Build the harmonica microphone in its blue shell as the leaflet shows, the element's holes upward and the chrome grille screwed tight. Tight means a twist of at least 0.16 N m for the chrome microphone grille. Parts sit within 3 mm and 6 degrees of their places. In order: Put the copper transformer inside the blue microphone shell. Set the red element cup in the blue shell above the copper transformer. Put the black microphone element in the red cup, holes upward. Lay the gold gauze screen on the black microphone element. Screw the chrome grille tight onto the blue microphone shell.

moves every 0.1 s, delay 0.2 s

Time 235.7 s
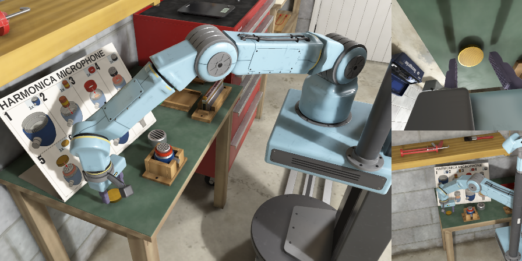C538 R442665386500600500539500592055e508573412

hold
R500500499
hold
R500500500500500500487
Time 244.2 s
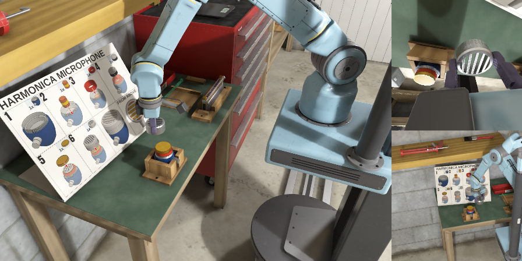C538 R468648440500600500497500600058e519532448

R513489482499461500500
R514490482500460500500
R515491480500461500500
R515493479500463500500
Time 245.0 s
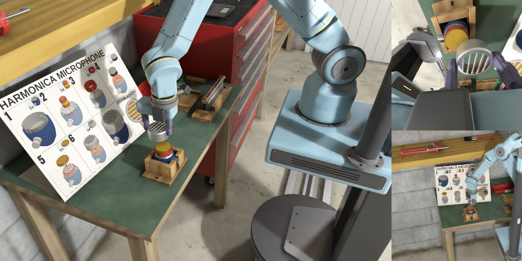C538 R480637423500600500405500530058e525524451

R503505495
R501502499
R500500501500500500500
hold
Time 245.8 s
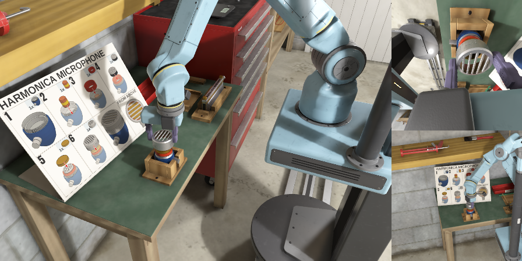C538 R484639418500600500401500514058e525525449

R499510500
R500508500
R500507500
R500506500
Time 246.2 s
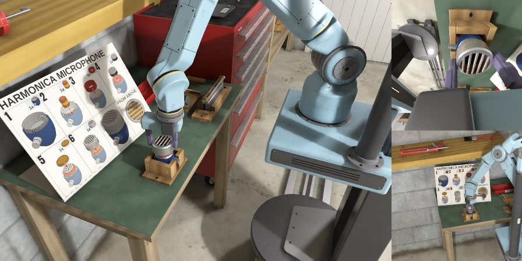C538 R484644418500600500401500514058e522527448

R500506500
R500504500
hold
hold
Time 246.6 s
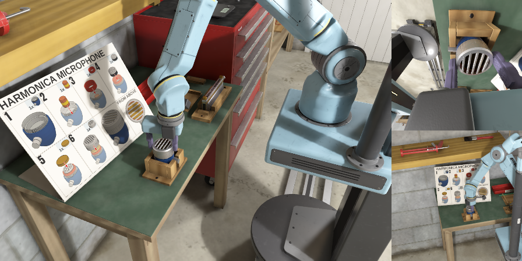C538 R484647418500600500401500514058e521529447

R499502498500510500500
R498502495500523500500
R496502492500536500500
R493502490500546500500
R491502490500550500500
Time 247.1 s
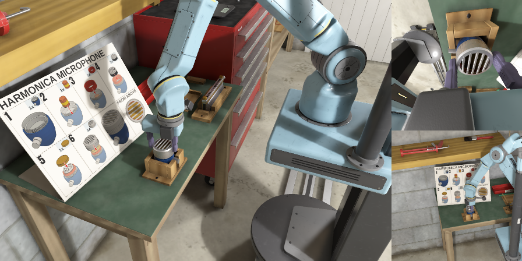C538 R483647417500600500405500530058e521529445

R490502492500550500500
R488502494500551500500
R487502496500551500500
R487502498500551500500
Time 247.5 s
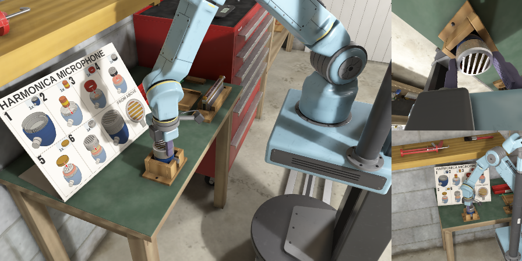C538 R480647413499600500448499585058e523530435

R487501501499551500500
R487501503499551500500
R488502505500551500500
R489501507500550501500
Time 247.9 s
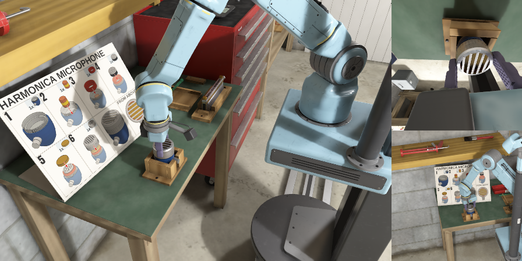C538 R475647412500600501512499599058e523532428

R491501509500551501500
R493501510500551501500
R495501511500550501500
R497501511500550501500
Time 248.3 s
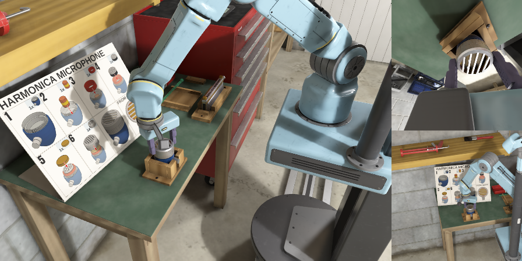C538 R470647416501600500583499556058e524535421

R499501512500551501500
R502501511501551501500
R504501511501551501500
R506501510501551501500
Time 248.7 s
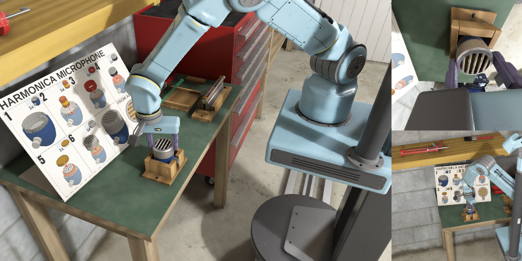C538 R470647421501600500599499483058e525537416

R508501508501551501500
R509501506501552501500
R510501504500549501500
R507501502500538501500
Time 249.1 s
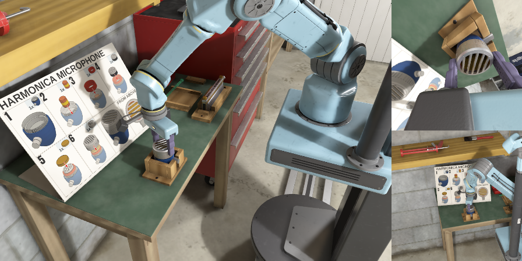C538 R473647425500600500560500420058e527539408

R504501500500525500500
R502501500500514500500
hold
hold
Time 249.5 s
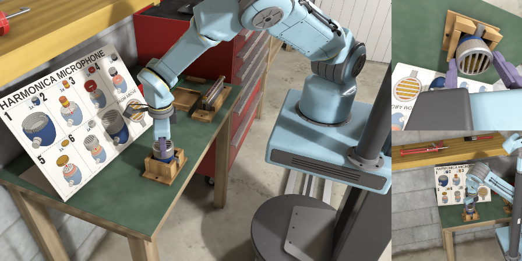C538 R476647427500600500508500400058e530541402

hold
R498501500500500500510
R498501500500500500509
hold
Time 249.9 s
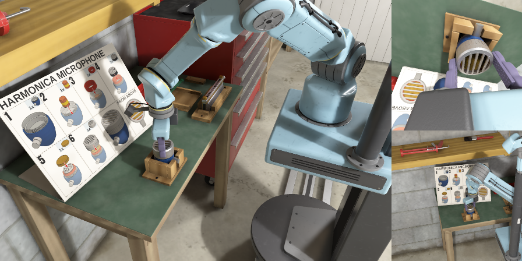C538 R477647427500600500504500400058e531541401

hold
R499500500500494501500
R495499502500483500500
R492499501500470500500
